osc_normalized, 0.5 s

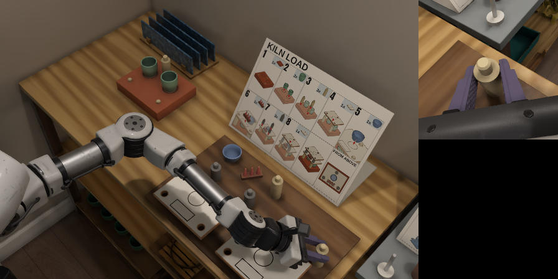R 573 -645 69, 39 -73 -55, -88 -47 0, 29. Base. Camera -38 -662 1154, 57 30 -77, 45 -89 -1

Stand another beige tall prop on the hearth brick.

[0.004, 0.004, 0.356, 0.000, 0.000, 0.000, 0.58, 0.000, 0.000, 0.000]
